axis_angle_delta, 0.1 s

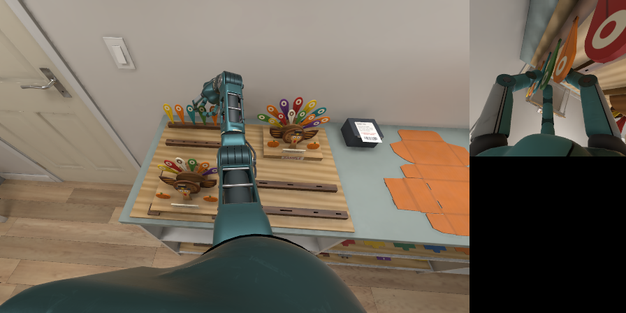R 647 372 133, -8 57 -82, -96 -27 -10, 22, tips 0 -19 152, 17 10 152, -17 10 152. Base. Head 20 54. Camera 99 25 657, 56 20 -80, 34 -94 0

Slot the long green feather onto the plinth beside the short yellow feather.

position: 0.0 0.0 0.0; gripper: 1.8; thumb: 0.0 0.3 0.0; index: -0.3 -0.2 0.0; middle: 0.3 -0.2 0.0
